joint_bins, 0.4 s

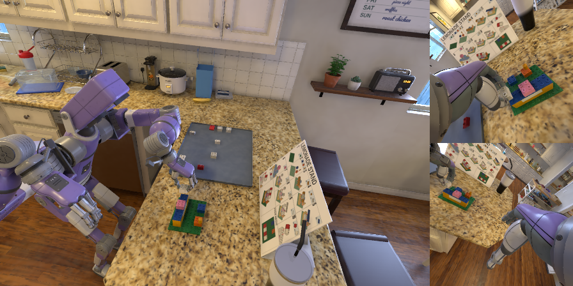R joints 139 80 -51 119 -84 108 -142, 382 -334 245, 0 0 -100, 100 0 0, 96, tips 15 -12 123, 21 106 124, 4 106 125, -13 107 122. L joints 134 14 -84 93 64 -95 84, 567 -34 107, 1 0 -100, -99 -14 -1, 25, tips 15 -26 124, 23 -67 125, 7 -67 125, -10 -43 55. Torso joints 340. Base. Camera 811 -610 782, -18 79 -58, 96 27 8

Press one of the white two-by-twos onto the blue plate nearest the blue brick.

128 128 128 128 128 128 128 255 128 128 128 128 128 128 128 128 128 128 128 128 127 125 128 126 127 128 129 28 128 128 128 128 128 128 128 128 128 128 128 128 128 128 128 128
